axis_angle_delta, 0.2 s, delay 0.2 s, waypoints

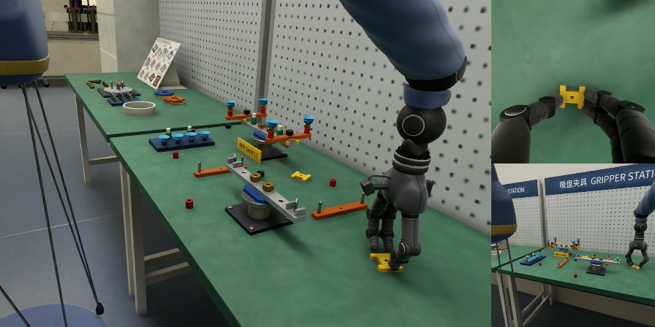R 712 -667 32, 0 0 -100, 41 91 0, 34, tips 0 -29 177, 15 28 178, -15 27 178. Base. Camera 152 -1046 446, 46 80 -38, 88 -48 6

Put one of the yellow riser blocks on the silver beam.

position: -0.1 0.1 -0.3; rotation: -0.30 -0.95 0.03 0.1; gripper: 3.1; thumb: 0.0 0.2 0.0; index: 0.0 -0.2 0.0; middle: 0.0 -0.3 0.0
base: 0.0 0.0 0.0
